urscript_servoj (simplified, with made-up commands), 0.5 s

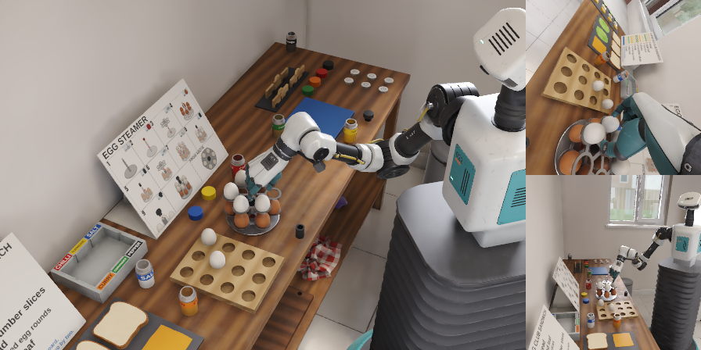R joints 7 29 126 27 -85 -16, 457 -320 161, 15 -27 -95, 88 47 1, 32, tips 15 14 124, 15 79 125, 6 44 74, -10 40 66, -21 39 60. Torso joints 325. Base. Camera 684 818 1268, -15 -73 -67, -98 21 -1
servoj([0.1274, 0.5058, 2.2030, 0.4633, -1.4904, -0.2805])
rq_move(169)
set_thumb([0.015, 0.014, 0.124])
set_index([0.015, 0.079, 0.125])
set_middle([0.006, 0.044, 0.074])
set_ring([-0.010, 0.040, 0.066])
set_little([-0.021, 0.039, 0.060])
set_torso([0.325])
set_base([0.000, 0.000, 0.0000])

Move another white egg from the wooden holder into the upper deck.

servoj([0.3966, 0.4173, 1.9111, 0.7944, -1.5847, -0.7912])
rq_move(165)
set_thumb([0.015, 0.013, 0.124])
set_index([0.015, 0.080, 0.125])
set_base([0.000, 0.000, -0.0001])
